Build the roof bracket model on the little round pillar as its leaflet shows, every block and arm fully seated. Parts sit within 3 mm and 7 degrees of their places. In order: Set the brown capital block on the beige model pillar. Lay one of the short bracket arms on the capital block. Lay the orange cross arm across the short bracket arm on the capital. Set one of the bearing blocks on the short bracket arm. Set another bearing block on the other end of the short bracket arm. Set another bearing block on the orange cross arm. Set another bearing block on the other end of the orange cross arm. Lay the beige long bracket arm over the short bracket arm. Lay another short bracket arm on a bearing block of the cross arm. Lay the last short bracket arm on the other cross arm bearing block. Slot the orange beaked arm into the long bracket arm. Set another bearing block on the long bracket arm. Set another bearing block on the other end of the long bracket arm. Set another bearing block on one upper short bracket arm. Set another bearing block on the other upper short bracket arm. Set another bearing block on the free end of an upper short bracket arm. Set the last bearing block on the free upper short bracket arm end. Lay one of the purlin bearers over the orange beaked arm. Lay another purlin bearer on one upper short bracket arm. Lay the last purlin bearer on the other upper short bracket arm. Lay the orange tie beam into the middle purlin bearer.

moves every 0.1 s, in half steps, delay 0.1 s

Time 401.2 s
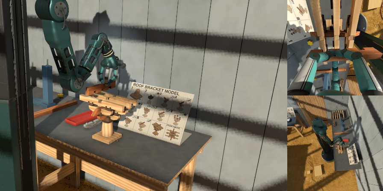C517 R458601609490600499411491455013t500492651i508505649m477513652e419590565

Rt498507497i493505498m519485489 B523500500
Rt498507497i493505498m519485489 B512500500
Rt498507496i493505498m519485489
Rt498507496i493505498m519485489
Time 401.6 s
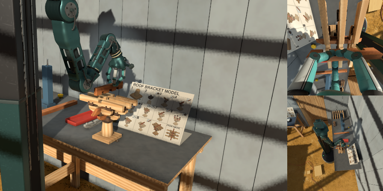C517 R466601609490600499411491455013t500492651i508505649m477513652e429590564

Rt498507496i493505498m519485489
Rt498507496i493505498m519485489
Rt498507496i493505498m519485489
Rt498507496i493505498m519485489
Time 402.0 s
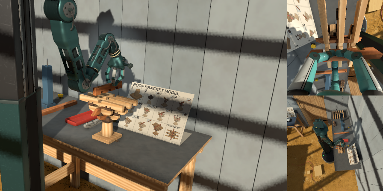C517 R465601609491600499411491455013t500492651i508505649m477513652e429590564

Rt498507497i493505499m519485489
Rt498507497i493505499m519485489
Rt498507496i493505498m519485489
Rt498507496i493505498m519485489
